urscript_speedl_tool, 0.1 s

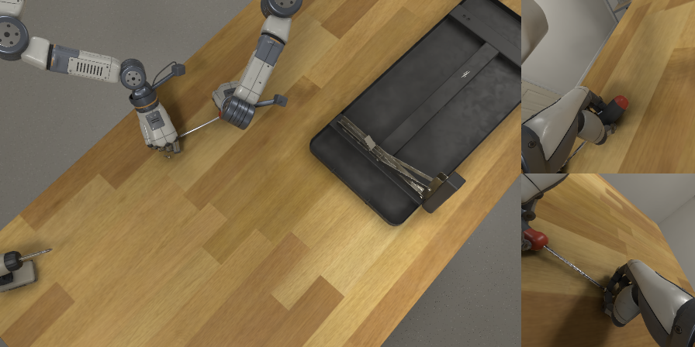R -266 1211 510, 1 100 -1, 42 -1 -91, 0, tips 17 37 105, 19 53 106, 7 44 65, -10 42 57, -22 41 52. L -96 1191 591, -2 100 0, 25 0 -97, 10, tips 15 -33 123, 17 -59 124, 4 -56 125, -13 -55 121, -28 -56 108. Camera 1205, -3 94 33, 100 3 0

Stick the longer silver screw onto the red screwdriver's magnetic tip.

speedl(in_tool([0.000, 0.000, 0.000, 0.00, 0.00, 0.00]), a=5) # right
rq_move(229) # right
set_thumb([0.000, -0.026, -0.002]) # right
set_index([-0.005, 0.036, 0.002]) # right
set_middle([0.000, 0.005, 0.020]) # right
set_ring([0.004, 0.006, 0.015]) # right
set_little([-0.006, 0.005, 0.017]) # right
speedl(in_tool([0.000, 0.000, 0.000, 0.00, 0.00, 0.00]), a=5) # left
rq_move(255) # left
set_thumb([0.000, 0.000, 0.000]) # left
set_index([0.000, 0.000, 0.000]) # left
set_middle([0.000, 0.000, 0.000]) # left
set_ring([0.000, 0.000, 0.000]) # left
set_little([0.000, 0.000, 0.000]) # left
